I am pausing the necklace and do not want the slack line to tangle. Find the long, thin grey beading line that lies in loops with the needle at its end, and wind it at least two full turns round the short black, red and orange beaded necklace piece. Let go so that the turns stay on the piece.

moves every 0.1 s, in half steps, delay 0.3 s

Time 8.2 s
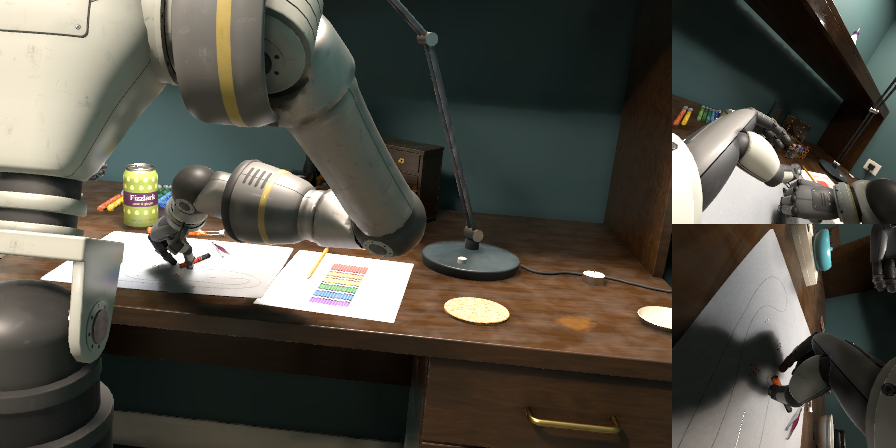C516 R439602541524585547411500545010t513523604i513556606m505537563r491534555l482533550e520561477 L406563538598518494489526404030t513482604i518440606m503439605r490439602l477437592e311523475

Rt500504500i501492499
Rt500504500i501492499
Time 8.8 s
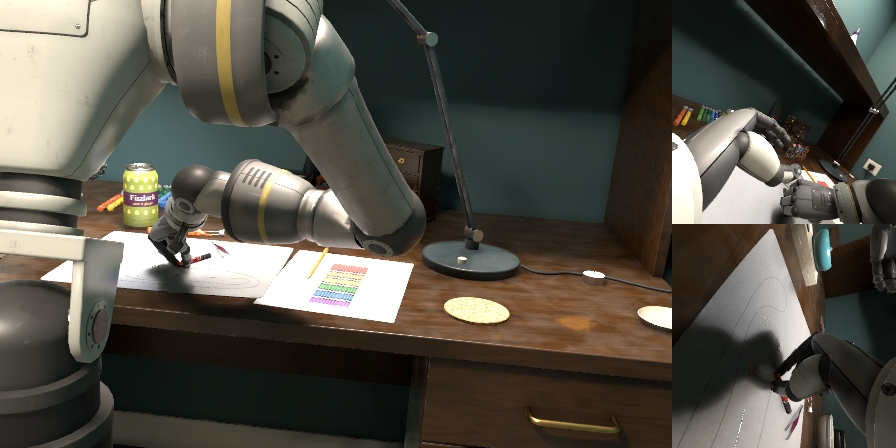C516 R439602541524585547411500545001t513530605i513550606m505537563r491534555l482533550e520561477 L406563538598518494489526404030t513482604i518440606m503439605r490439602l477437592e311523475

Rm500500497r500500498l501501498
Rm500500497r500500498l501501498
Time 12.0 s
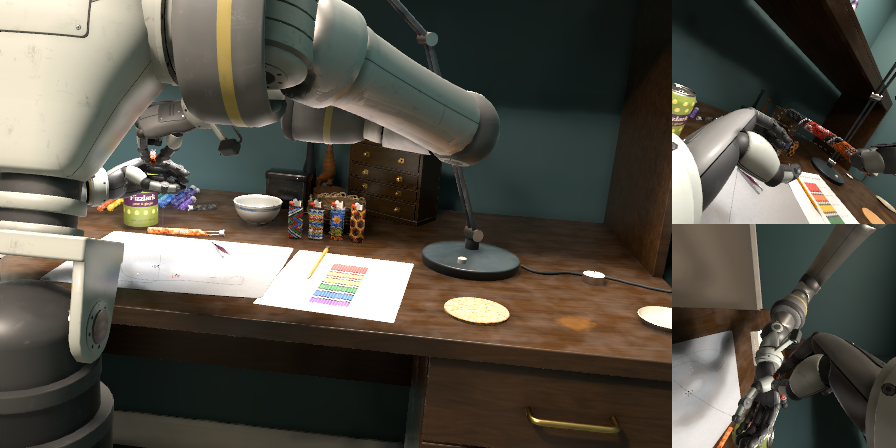C516 R434557519471573561405486472000t512530605i513547606m505538552r492536547l482535543e543532480 L439566543598518494489526404030t513482604i518440606m503439605r490439602l477437592e328546486

R495580495e490538479 L501428504e488470512
R488586502e483542485 L500420502e482434532
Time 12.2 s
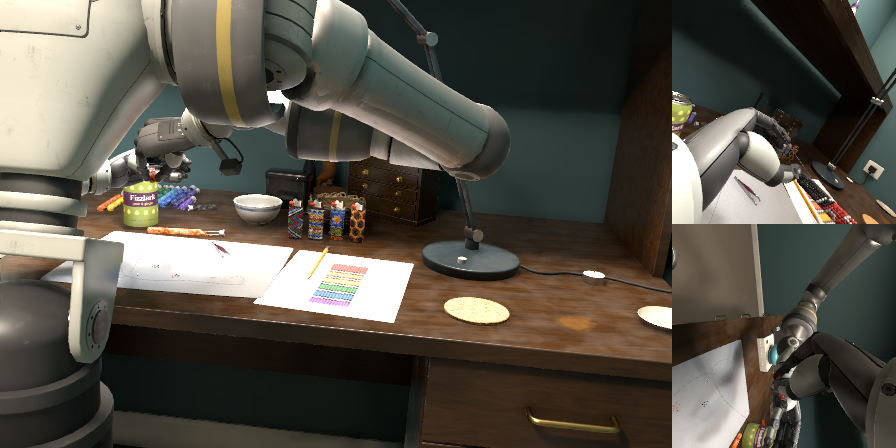C516 R435563513471574561405486472000t512530605i513547606m505538552r492536547l482535543e544537475 L439561545598518494490526404030t513482604i518440606m503439605r490439602l477437592e328546486

R484590503e477544488 L500418502e481418538
R483582505500498498500e474542493 L500422500e484422532
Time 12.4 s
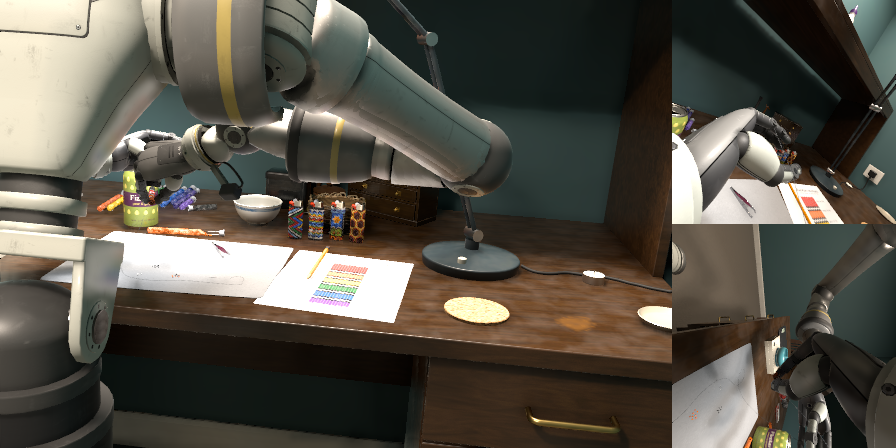C516 R434572512471574561405486472000t512530605i513547606m505538552r492536547l482535543e544541472 L439553545598518494490526404030t513482604i518440606m503439605r490439602l477437592e327543487

R481572506e473538497 L500428498e486432525
R483558507500500500500e475530499 L500442500e491446516
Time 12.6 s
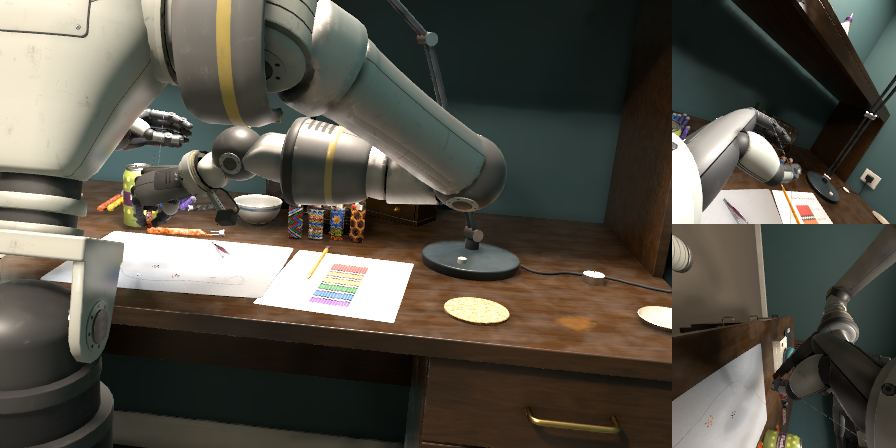C516 R433579513471574561405486472000t512530605i513547606m505538552r492536547l482535543e543543472 L439546546598518495490526404030t513482604i518440606m503439605r490439602l477437592e326539489

R485542505 L500456500e494460511
R491520504 L500474500e497478505
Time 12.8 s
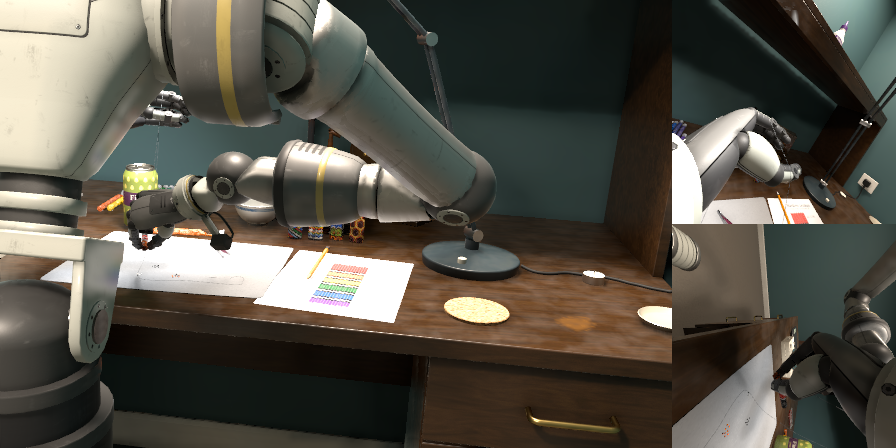C516 R431588513471574561405487471000t512530605i513547606m505538552r492536547l482535543e540548471 L439538545598518495490526404030t513482604i518440606m503439605r490439602l477437592e324531493

R496508501 Le498494500
L500500500
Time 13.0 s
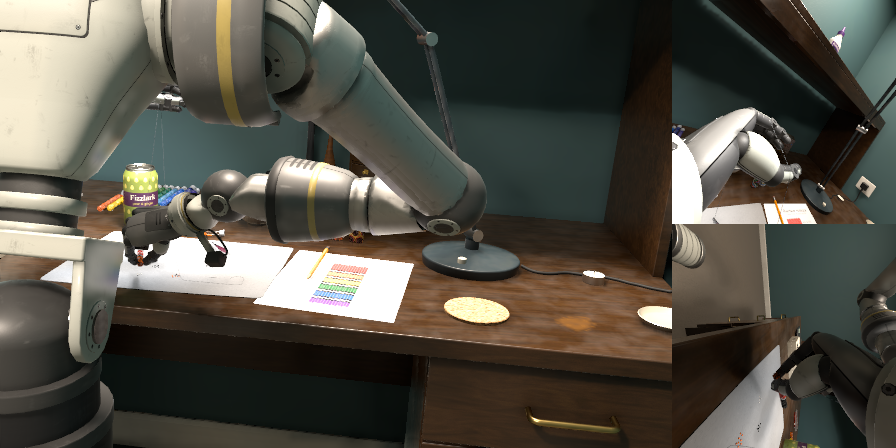C516 R429594514471574561405486471000t512530605i513547606m505538552r492536547l482535543e536552471 L439531545598518495490526404030t513482604i518440606m503439605r490439602l477437592e323523495

hold
R500498500
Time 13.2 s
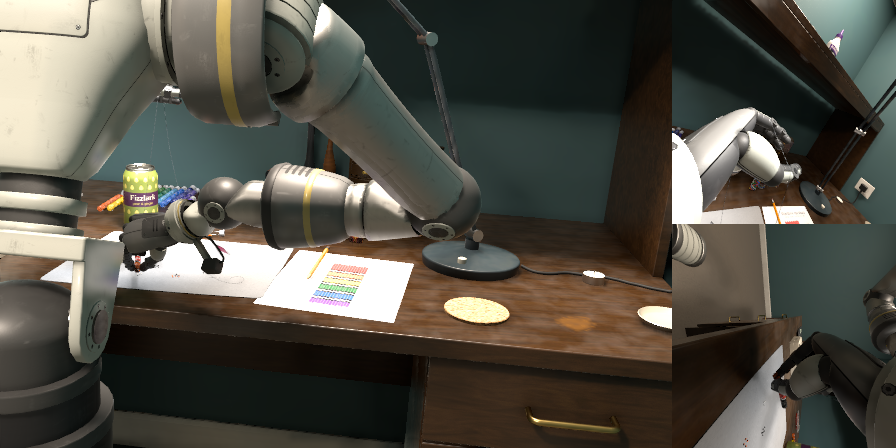C516 R429595514471574561405486471000t512530605i513547606m505538552r492536547l482535543e536553471 L439530545598518495490526404030t513482604i518440606m503439605r490439602l477437592e323522495

hold
hold
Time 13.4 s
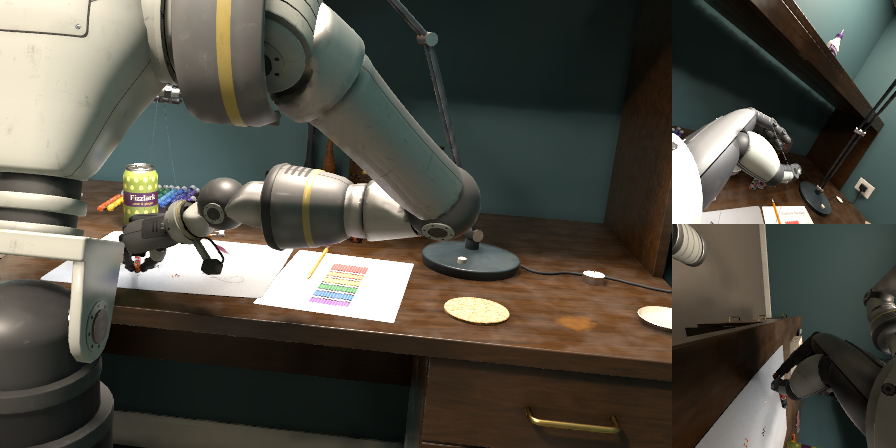C516 R429595514471574561405486471000t512530605i513547606m505538552r492536547l482535543e536553471 L439530545598518495490526404030t513482604i518440606m503439605r490439602l477437592e323522495

R500498502 L500500498
hold
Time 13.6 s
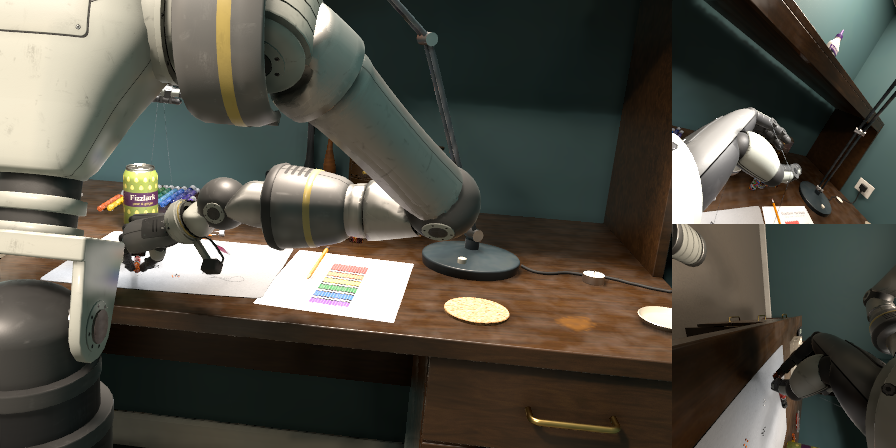C516 R428595514471574561405486471000t512530605i513547606m505538552r492536547l482535543e536553471 L439530545598518495490526404030t513482604i518440606m503439605r490439602l477437592e323522495

hold
hold
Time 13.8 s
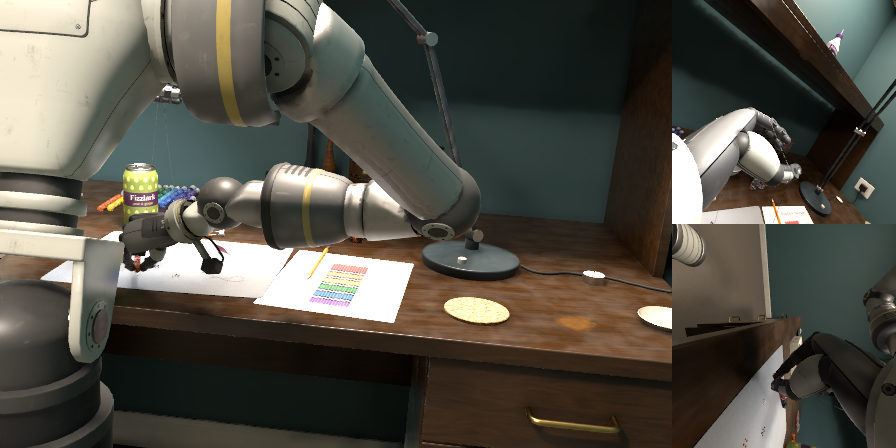C516 R429595514471574561405486471000t512530605i513547606m505538552r492536547l482535543e536553471 L439530545598518495490526404030t513482604i518440606m503439605r490439602l477437592e323522495

hold
hold
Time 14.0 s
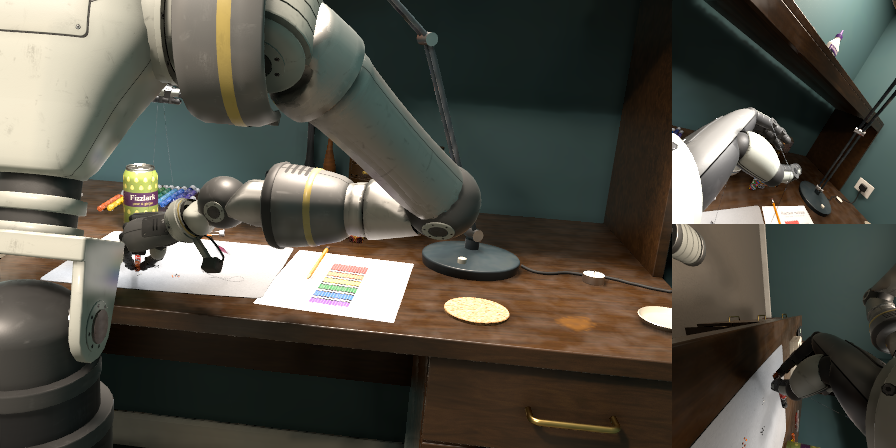C516 R429595514471574561405486471000t512530605i513547606m505538552r492536547l482535543e536552471 L439530545598518495490526404030t513482604i518440606m503439605r490439602l477437592e322522495

R489482504498510500500 L500508498
R479466516498520498500 L501514494
R480462536498516498500 L499516492500500498500
R492470554 L499516494499500496500
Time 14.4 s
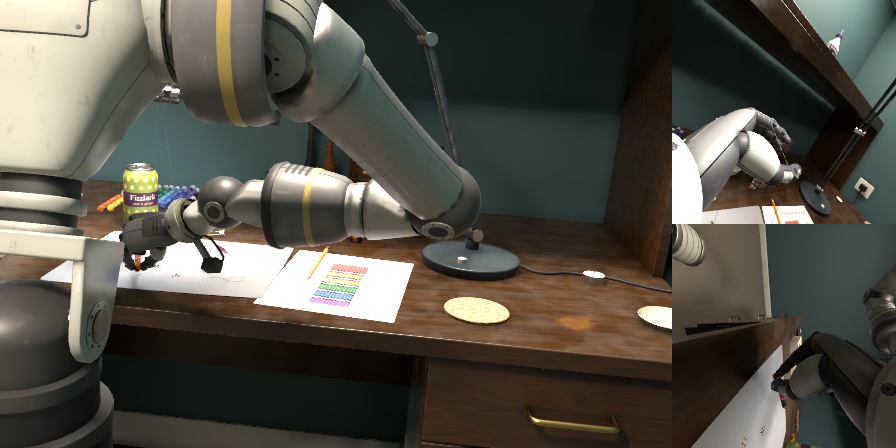C516 R428594515473574561404486474000t512530605i513547606m505538552r492536547l482535543e535554470 L439531545598518495490526404030t513482604i518440606m503439605r490439602l477437592e322522495

R523492557 L499518496499500496500
R554512547 L499516496501500494500
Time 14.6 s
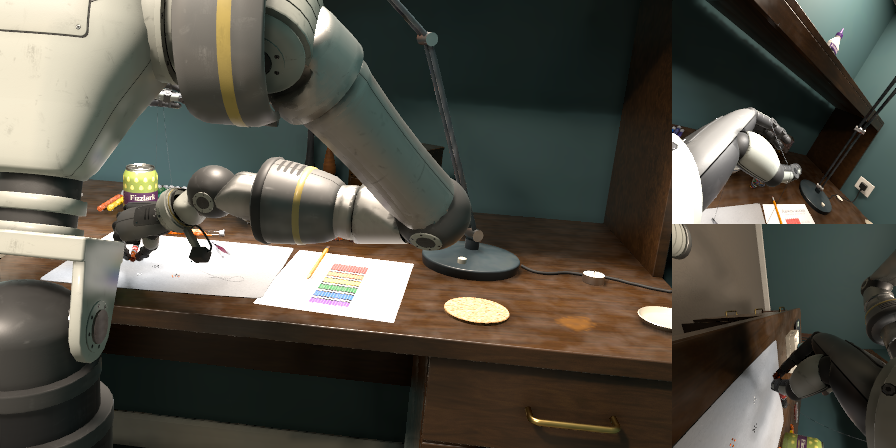C516 R426589518477575562403486481000t512530605i513547606m505538552r492536547l482535543e531556471 L439533544598517495490526404030t513482604i518440606m503439605r490439602l477437592e322524494

R576516537 L499512496
R581504532 L498510498499500496500
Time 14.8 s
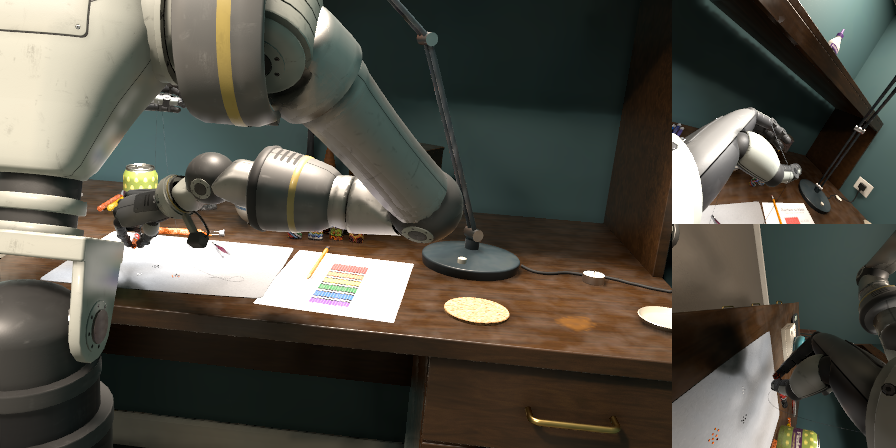C516 R427588524477575562403487481000t512530605i513547606m505538552r492536547l482535543e532553475 L439535544599516495491526404030t513482604i518440606m503439605r490439602l477437592e323527493

R571478523 L498508500499500494500
R552452509 L498510500501500494500
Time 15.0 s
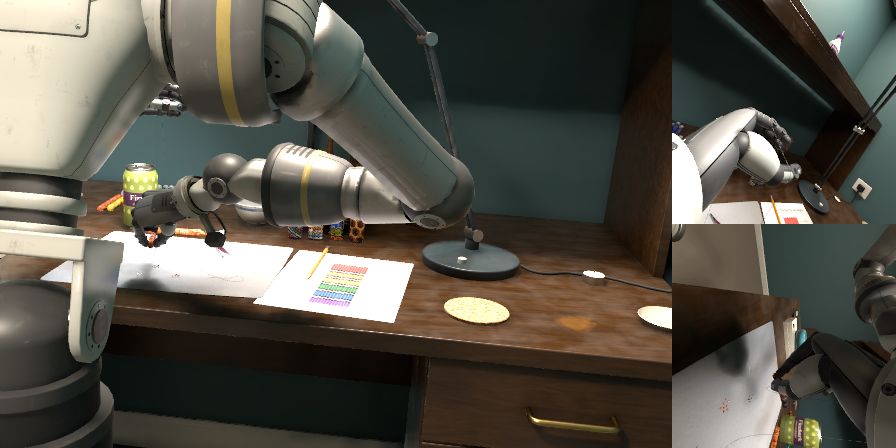C516 R435590528477575562403487481000t512530605i513547606m505538552r492536547l482535543e537547475 L439536543599514495491526404030t513482604i518440606m503439605r490439602l477437592e323530492

R528432485 L498508500501500496500
R509424460 L498508498499502496500
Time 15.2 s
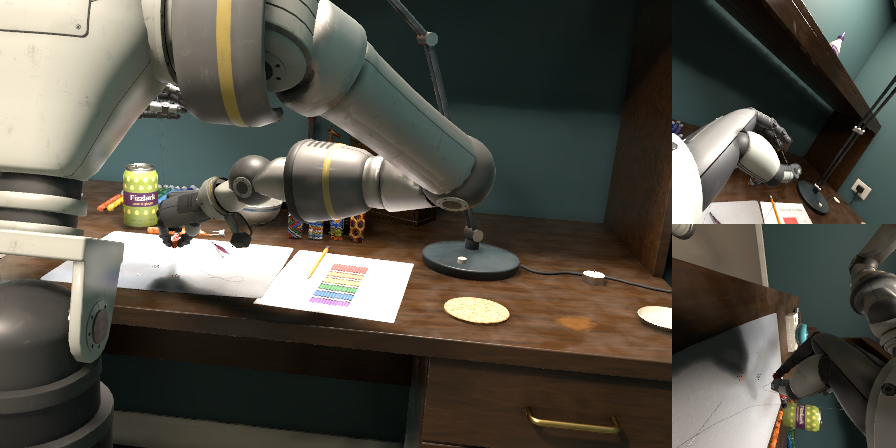C516 R443588531477575562403486481000t512530605i513547606m505538552r492536547l482535543e542540475 L438537543599512495492526404030t513482604i518440606m503439605r490439602l477437592e323532490

R498430437 L498508498499500496500e504520489
R490448423 L498510500501500496500e504522489
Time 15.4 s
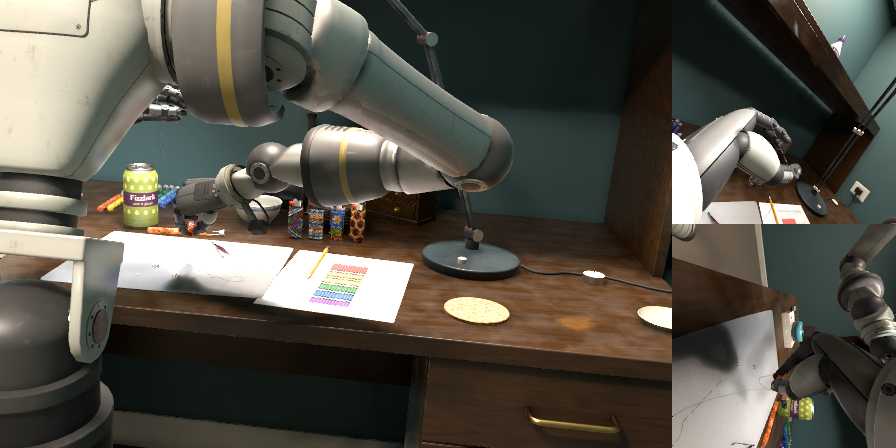C516 R446583531477575562403487481000t512530605i513547606m505538552r492536547l482535543e545537474 L438537543599510495492527404030t513482604i518440606m503439605r490439602l477437592e323534490

R467470419 L498508500501500494500
R441486425 L498510500499500494500
